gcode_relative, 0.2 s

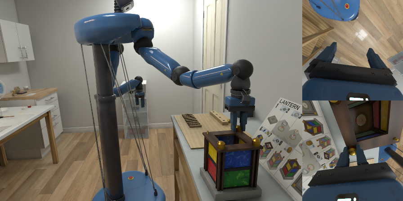R 122 -859 205, 0 0 -100, -86 52 0, 24. L 271 244 41, 0 0 -100, 0 100 0, 94. Base. Camera -539 -1325 512, 49 84 -24, 85 -52 -5

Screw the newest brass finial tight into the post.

T1 G91 G1 X0.0 Y0.0 Z0.0 A0.0 B0.0 C-22.0 S0.0
